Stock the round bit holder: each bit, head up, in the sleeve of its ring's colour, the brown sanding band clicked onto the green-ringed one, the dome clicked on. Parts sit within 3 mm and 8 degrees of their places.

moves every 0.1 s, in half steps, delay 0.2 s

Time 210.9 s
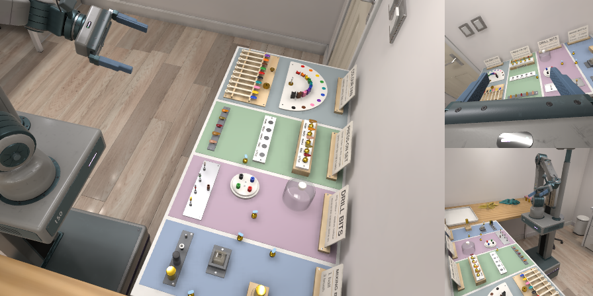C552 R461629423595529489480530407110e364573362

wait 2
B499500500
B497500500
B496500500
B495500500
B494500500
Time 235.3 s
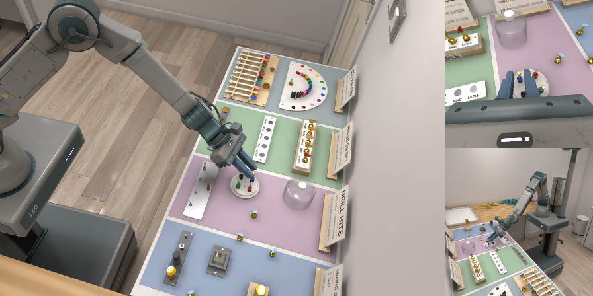C552 R535704389569564467457500410018e432604411

R399492526501500504500
R403506525501500504500
R414516522503500504500
R444532516
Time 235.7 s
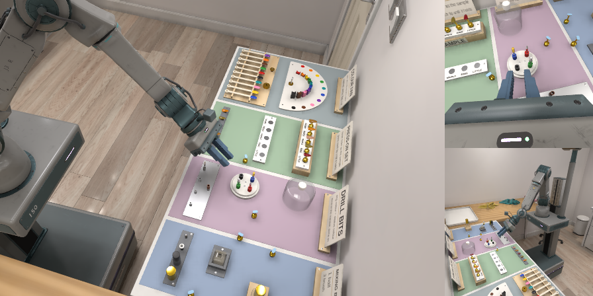C552 R516700394569565467457500410018e420593411

R471544508500500502500
R490544501
R496534501
R498516500
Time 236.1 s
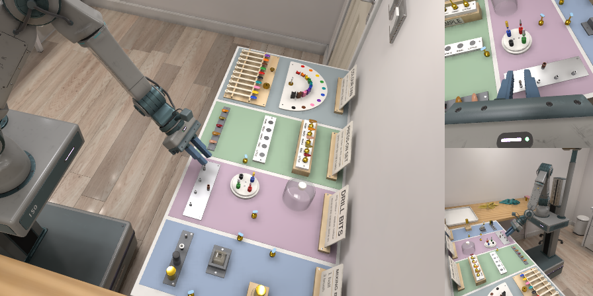C552 R503705398568566468457500410018e417591411

R500506500
hold
hold
R500500500500500500482
hold
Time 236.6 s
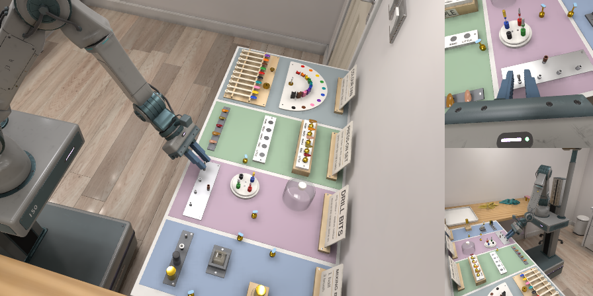C552 R503710398567567468457500410018e420594412

hold
hold
R500496500
R500484500
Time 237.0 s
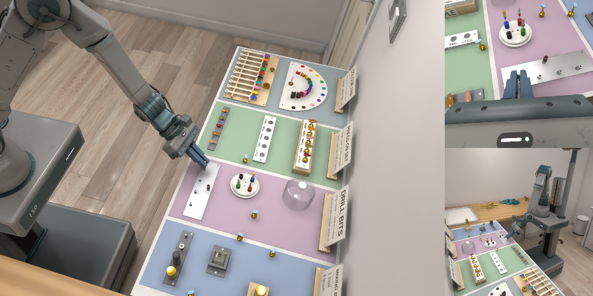C552 R503710398567567468457500410004e420594412

R502468500
R513450494
R533444489500500498500
R566462479
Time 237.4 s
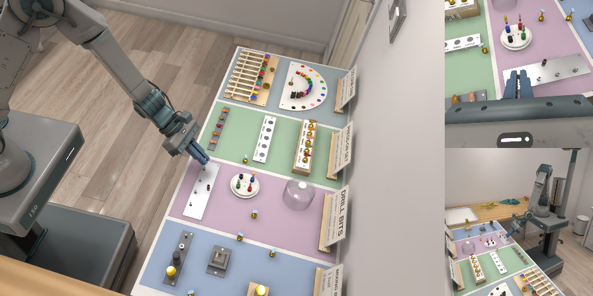C552 R503707398567567468457500410004e418592412

R595484471497500496500e537530507
R605500470497500494500
R592504475
R560514482499500496500
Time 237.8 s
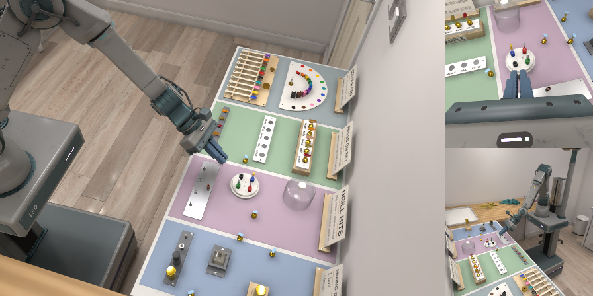C552 R519699393568565467457500410004e419592411

R529526490
R510520499
hold
R498500500
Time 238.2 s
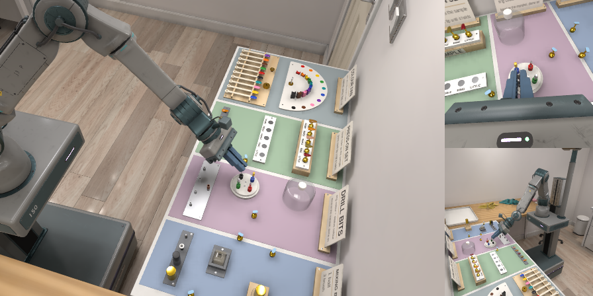C552 R530703390570564467457500410004e428600411

hold
hold
R500502500
R498506500
R498510500
